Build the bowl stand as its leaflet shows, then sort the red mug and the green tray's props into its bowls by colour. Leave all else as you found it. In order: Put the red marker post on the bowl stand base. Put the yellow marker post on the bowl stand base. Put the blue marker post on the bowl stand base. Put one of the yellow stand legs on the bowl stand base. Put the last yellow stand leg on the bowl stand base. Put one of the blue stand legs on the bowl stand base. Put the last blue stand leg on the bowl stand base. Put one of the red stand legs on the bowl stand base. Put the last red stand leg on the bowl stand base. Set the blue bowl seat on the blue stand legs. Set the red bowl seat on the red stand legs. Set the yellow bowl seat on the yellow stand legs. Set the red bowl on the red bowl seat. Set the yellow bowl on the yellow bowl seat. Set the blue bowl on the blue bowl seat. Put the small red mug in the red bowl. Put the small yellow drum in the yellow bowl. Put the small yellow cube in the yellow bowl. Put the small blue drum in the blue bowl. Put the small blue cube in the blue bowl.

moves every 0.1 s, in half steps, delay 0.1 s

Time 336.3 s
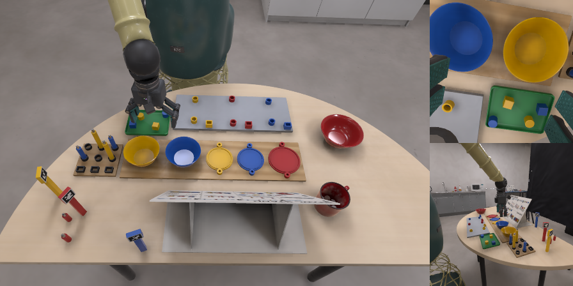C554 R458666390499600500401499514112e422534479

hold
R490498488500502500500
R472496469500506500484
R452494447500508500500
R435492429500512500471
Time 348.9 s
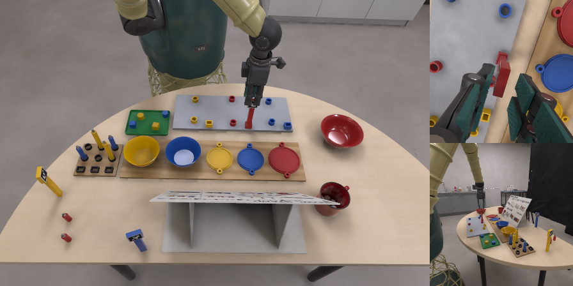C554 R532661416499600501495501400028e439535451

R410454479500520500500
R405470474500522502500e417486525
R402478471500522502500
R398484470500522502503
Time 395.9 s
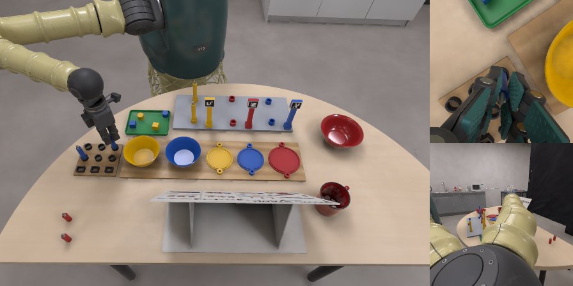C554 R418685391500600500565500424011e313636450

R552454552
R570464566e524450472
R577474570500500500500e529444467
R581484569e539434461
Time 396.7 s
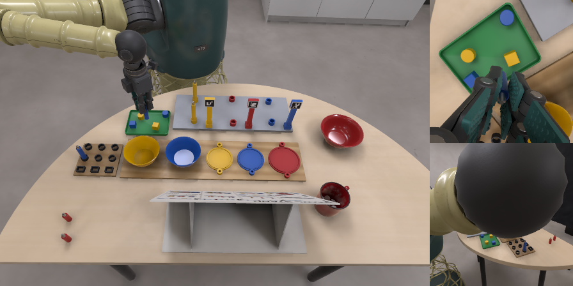C554 R449675418498600499565501424011e331607435

R592492557e586420451
R593494555e594426451
R595496553e604424453
R598496550e612426456
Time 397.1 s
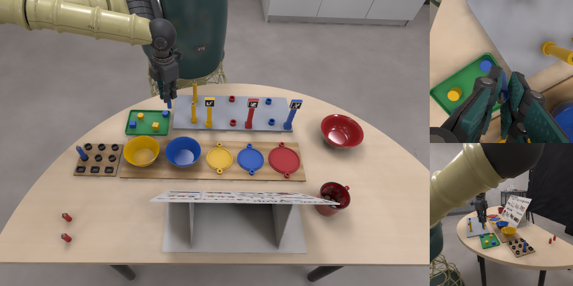C554 R469674430498600499565501424011e353589425

R601496546e619432460
R601496542e622440465
R604498539e626446468
R605500535e626454474
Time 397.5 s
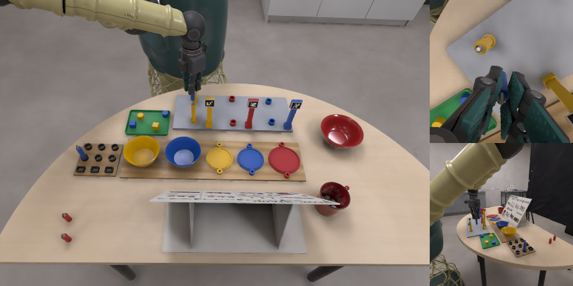C554 R490673439498600500564501424011e380574417

R605500533e625462478
R606500529e625472482
R607502525e621478487
R608504523e619484491
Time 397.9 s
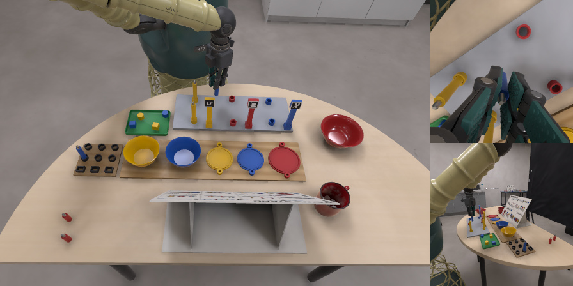C554 R513674446498600500565501424011e408567413

R606504519e616490494
R607506515e613496496
R608508511e609502497
R609510507e606508500
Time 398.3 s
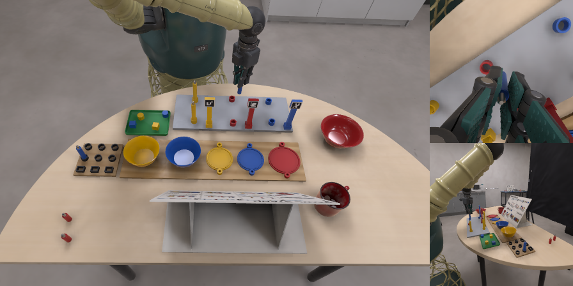C554 R536675449498600500565501424011e433566413

R607514505e604514502
R602520501e596518502
R588524500e584520502
R560528498
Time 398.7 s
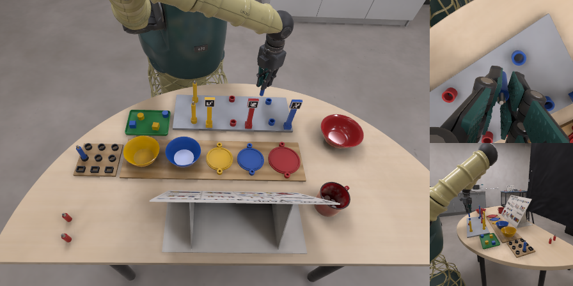C554 R557679450498600500565501424011e454569413

R533530499
R512520501
hold
hold
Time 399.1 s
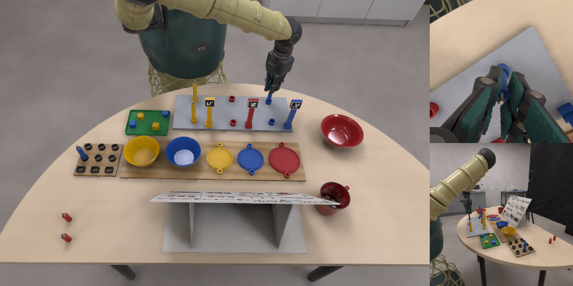C554 R561683450499600500565501424011e459571413

hold
hold
R500500500500502500500
R500500500500502498500
R500504498
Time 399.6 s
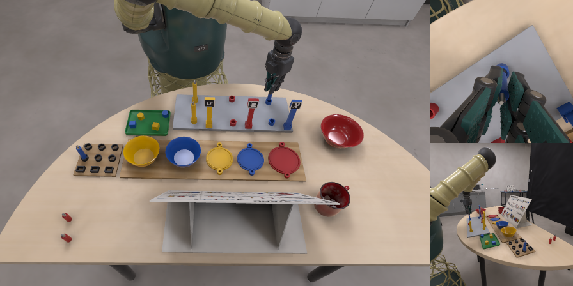C554 R561683450500600500564500423011e459571413

R500508498502500498500
R500510500
R500510500500500498500
R500510502
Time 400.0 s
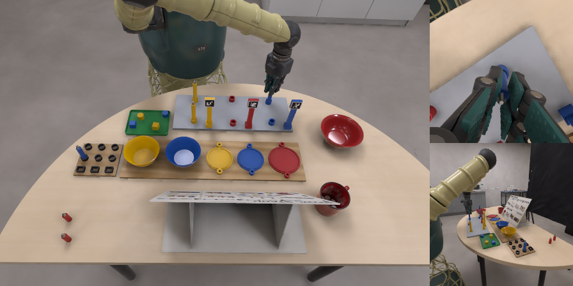C554 R561685450501600501564500423011e459572412

R500512502
R500514500
R500512500
R500510500e505508495
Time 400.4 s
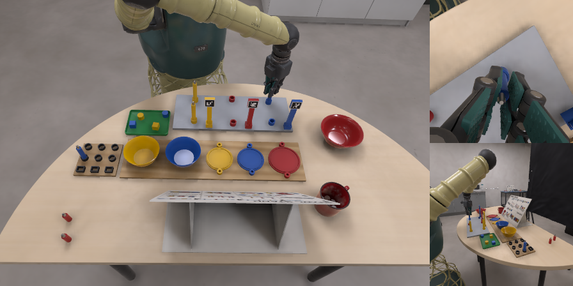C554 R561687450501600501564500423011e460573412

R500510500
hold
hold
R500502500500500500517
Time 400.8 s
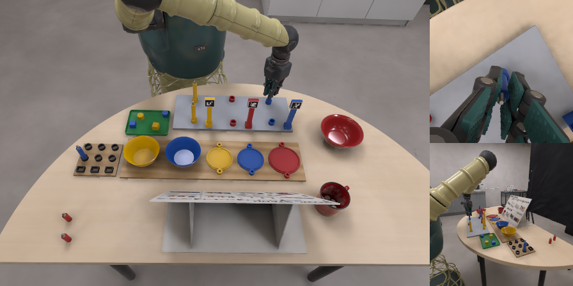C554 R561689450501600501564500423011e460574411

hold
hold
hold
hold
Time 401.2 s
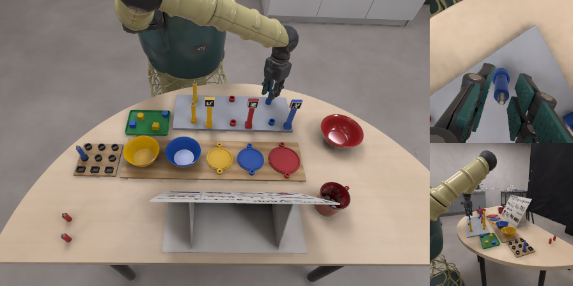C554 R561689450501600501564500423028e460574411

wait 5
R494476501
R485450501500502500500
R459436499498506500500e441468510
R433436498500508500500e417468507
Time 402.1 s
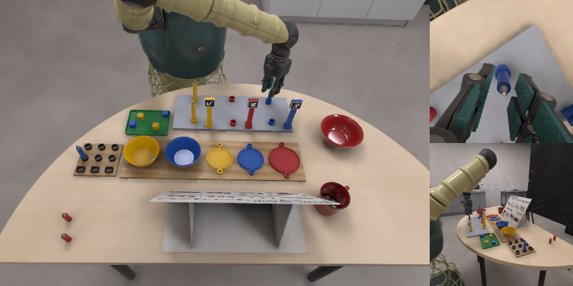C554 R558682450501600501563500422028e453569413

R411448493500512500500e400468507
R401460493500514502500e394474508
R398472490502514502500
R396478488502512502500
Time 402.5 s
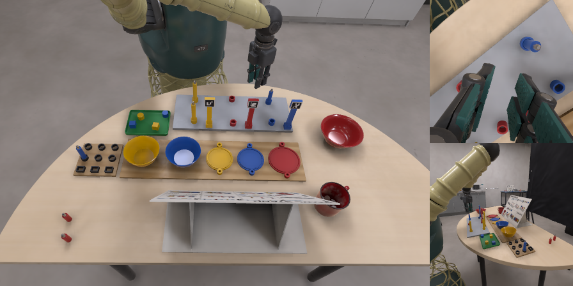C554 R539671449501600500556499417028e430564415

R393484485500514502500e385492510
R393488483500514502503e383502510
R394492479502514502500e383508514
R396494478502516502500e382514518
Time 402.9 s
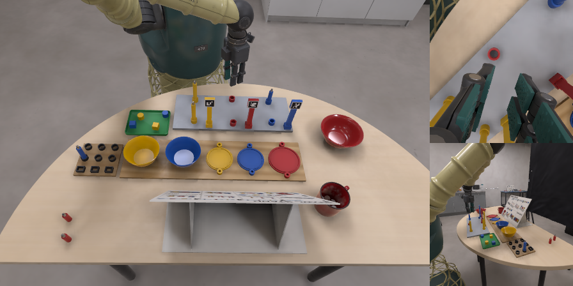C554 R516668445502600500547499412031e404563417

R395494475500516502500e379520521
R395496473500514502500e378528525
R396500470500514502500e380536527
R396502468499514504500e381544532
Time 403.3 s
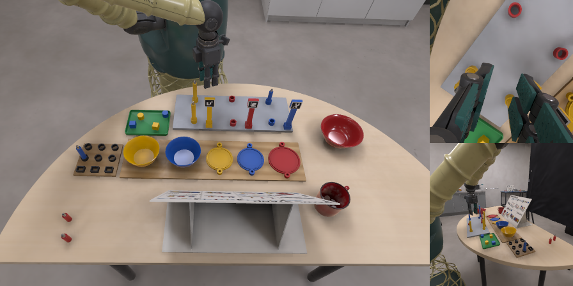C554 R493667439502600500537500407031e376570422

R399500466499514504500e382550534
R402502463500516502503e386558537
R401504458500516502500e387566539
R401506458502514502500e393576542
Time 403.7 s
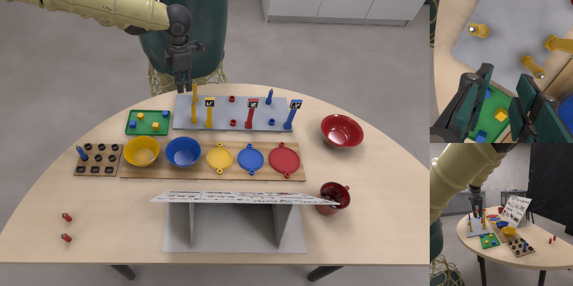C554 R472667431502600500526500403034e350583431

R403506455500514502500e401582544
R404506453499516504500e407588543
R404508451499516504500e415594543
R407510447499514504500
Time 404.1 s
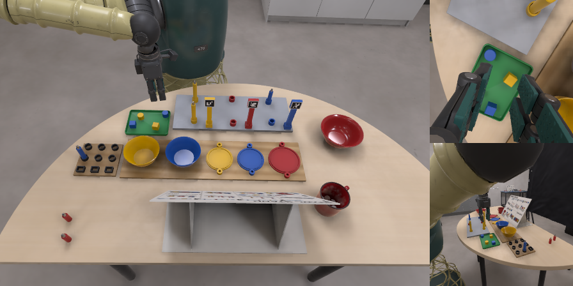C554 R450668421501600501515500401034e328604440

R407510445499514504500
R408510443499516504500e441614534
R410512442499516504500e450612532
R409514438500514502500
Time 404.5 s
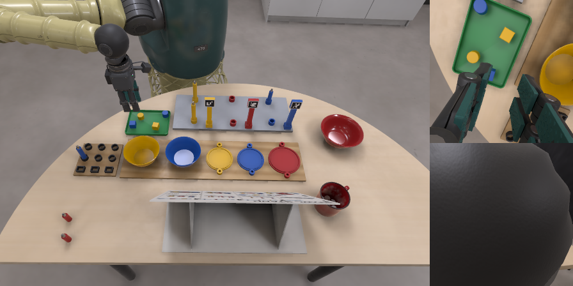C554 R431670410501600500504500400034e315628449

R413512436499514504500
R415514437499516504500
R416516433499514504500
R416518433500514502500
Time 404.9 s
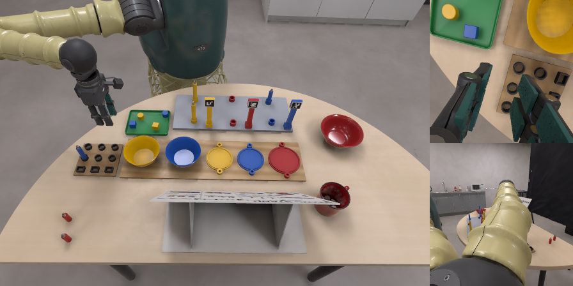C554 R412673396501600501493501400034e310643456

R422518434500514502500
R433518439499512504500
R451518453499508504500
R467516471498506502500
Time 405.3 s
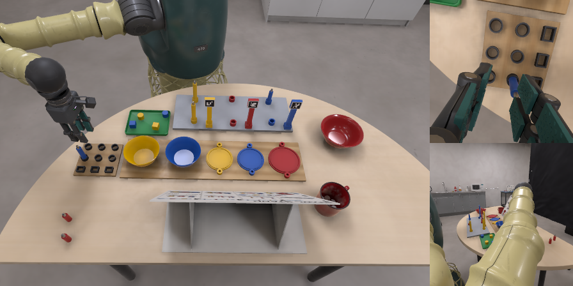C554 R396677382500600501485501401034e308650459

R483510486498504502500
hold
hold
R502498500
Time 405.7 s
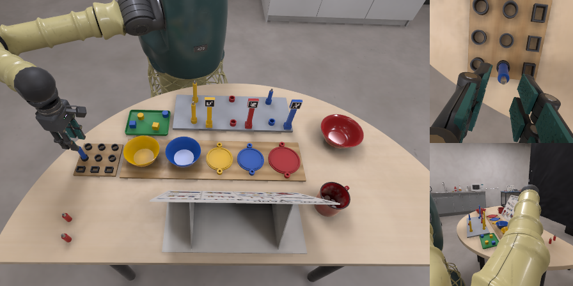C554 R393679379500600500482500402034e308651459

R502498498
hold
R504508499
R506526499
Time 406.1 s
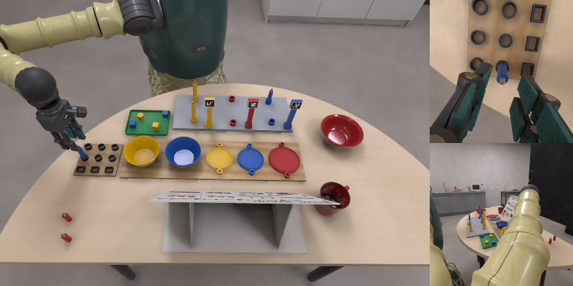C554 R393679379500600500482500402034e308651459

R504540499
R504544499
R502534500
R500518500
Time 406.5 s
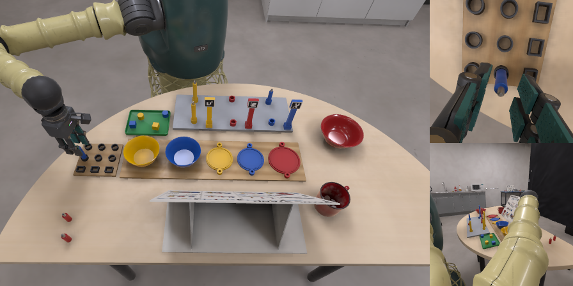C554 R394687379500600500482500402034e308652460

R500508502
hold
hold
R502498500500500502466
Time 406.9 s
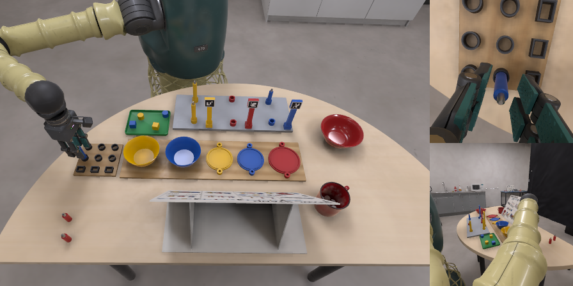C554 R394689379500600500482500402034e308653460

hold
hold
hold
hold
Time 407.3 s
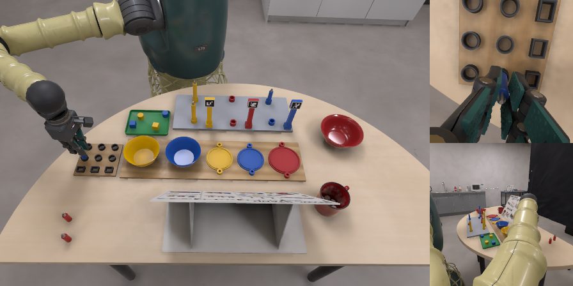C554 R394689379499600500482500402011e308653460

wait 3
R502500500
hold
hold
R502478500
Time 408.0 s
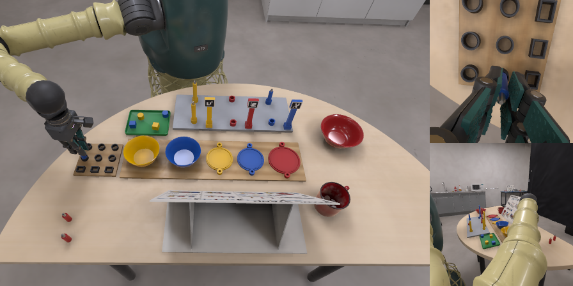C554 R394689379499600500482500402011e308652460

R505458505
R527448528
R554448553
R570452564
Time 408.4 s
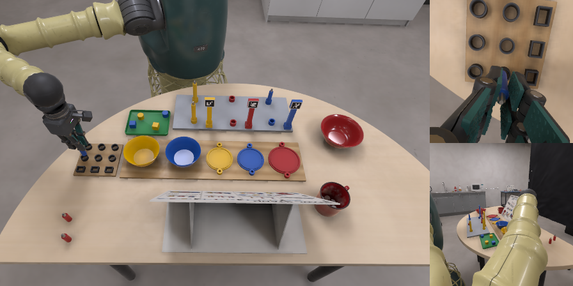C554 R398681383499600500482500402011e308649458

R576460567
R579464568
R582466567
R584468565
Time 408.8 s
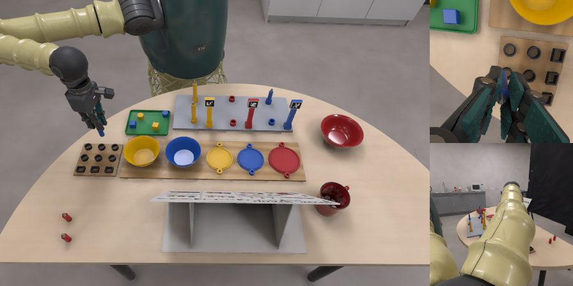C554 R414672397498600499482499402011e312637453

R587470564
R589470560
R590470556501500496500
R593472553e553406462
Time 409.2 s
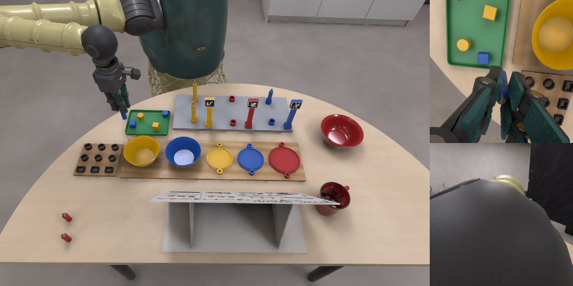C554 R432666410498600499482499402011e320616446

R596474549e566402459
R599476546e576398459
R601476542e584400461
R602476538e592404460
